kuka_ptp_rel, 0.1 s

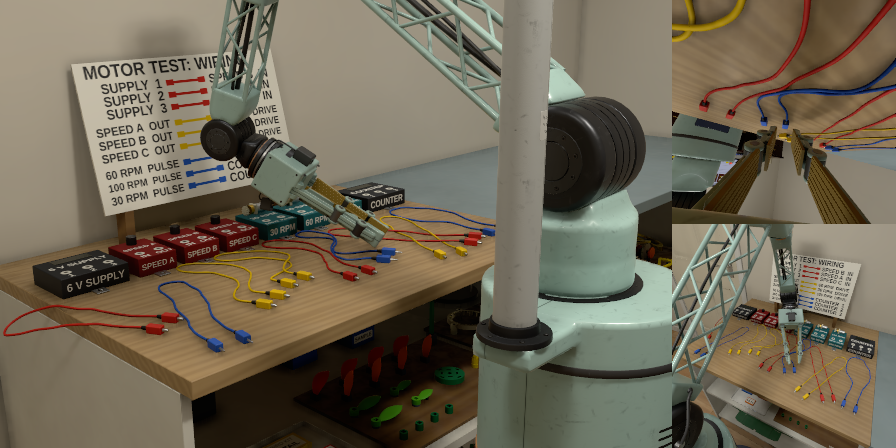R joints -3 51 110 -24 76 -9, 513 -111 47, -73 -43 -53, 50 -86 0, 30. Torso joints 47. Camera -522 988 489, 69 -67 -27, -70 -71 -2

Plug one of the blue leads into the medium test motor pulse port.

PTP_REL {A1 0.15, A2 0.30, A3 0.28, A4 -0.19, A5 -0.56, A6 0.21}
